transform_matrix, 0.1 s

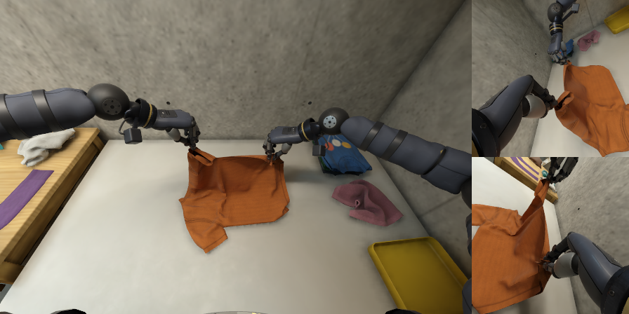R 550 -125 173, 6 16 -99, 34 93 17, 0, tips 15 37 125, 21 52 126, 6 51 125, -13 47 122, -27 49 109. L 510 131 267, 8 -15 -99, -46 87 -17, 0, tips 11 -48 122, 22 -49 125, 5 -52 128, -13 -47 121, -28 -49 109. Base. Head 0 49. Camera 129 0 648, 66 0 -75, 0 -100 0
right matrix: -0.939 0.339 0.055 0.550 0.343 0.925 0.162 -0.125 0.004 0.171 -0.985 0.173; gripper: 0.000; thumb: 0.015 0.037 0.125; index: 0.021 0.052 0.126; middle: 0.006 0.051 0.125; ring: -0.013 0.047 0.122; little: -0.027 0.049 0.109
left matrix: -0.883 -0.462 0.081 0.510 -0.469 0.870 -0.152 0.131 -0.001 -0.172 -0.985 0.267; gripper: 0.000; thumb: 0.011 -0.048 0.122; index: 0.022 -0.049 0.125; middle: 0.005 -0.052 0.128; ring: -0.013 -0.047 0.121; little: -0.028 -0.049 0.109
base: 0.000 0.000 0.000
head: -0.001 0.850

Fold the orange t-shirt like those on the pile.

right matrix: -0.939 0.339 0.055 0.554 0.343 0.925 0.162 -0.116 0.004 0.171 -0.985 0.171; thumb: 0.021 0.076 0.104; index: 0.019 0.028 0.115; middle: 0.005 0.040 0.119; little: -0.028 0.049 0.109
left matrix: -0.883 -0.462 0.081 0.517 -0.469 0.870 -0.152 0.140 -0.001 -0.172 -0.985 0.264; thumb: 0.019 -0.078 0.104; index: 0.018 -0.028 0.115; middle: 0.005 -0.036 0.120
